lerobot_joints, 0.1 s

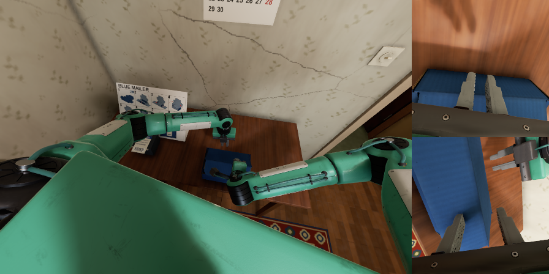R joints 73 12 -124 119 12 -86 28, 437 19 185, 69 14 -71, 69 13 71, 48. L joints 50 26 -76 81 59 -72 64, 592 110 93, 4 -13 -99, 20 -97 14, 16. Torso joints 827. Base. Head 22 55. Camera 114 34 830, 53 21 -82, 37 -93 0
{"right_j1.pos": 72.7, "right_j2.pos": 12.5, "right_j3.pos": -124.0, "right_j4.pos": 118.9, "right_j5.pos": 11.9, "right_j6.pos": -85.8, "right_j7.pos": 28.0, "right_grip.pos": 44, "left_j1.pos": 50.1, "left_j2.pos": 26.5, "left_j3.pos": -75.9, "left_j4.pos": 80.6, "left_j5.pos": 58.7, "left_j6.pos": -72.4, "left_j7.pos": 63.6, "left_grip.pos": 14, "t1.pos": 827.2, "forward.pos": 0.0, "left.pos": 0.0, "turn_left.pos": 0.0, "pan.pos": 21.9, "tilt.pos": 54.9}

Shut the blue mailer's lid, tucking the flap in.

{"right_j1.pos": 72.7, "right_j2.pos": 12.5, "right_j3.pos": -124.1, "right_j4.pos": 118.8, "right_j5.pos": 11.8, "right_j6.pos": -85.8, "right_j7.pos": 28.0, "right_grip.pos": 44, "left_j1.pos": 49.5, "left_j2.pos": 21.4, "left_j3.pos": -76.4, "left_j4.pos": 76.1, "left_j5.pos": 56.9, "left_j6.pos": -71.5, "left_j7.pos": 64.4, "left_grip.pos": 14, "t1.pos": 827.2, "forward.pos": 0.0, "left.pos": 0.0, "turn_left.pos": 0.0, "pan.pos": 21.9, "tilt.pos": 54.9}
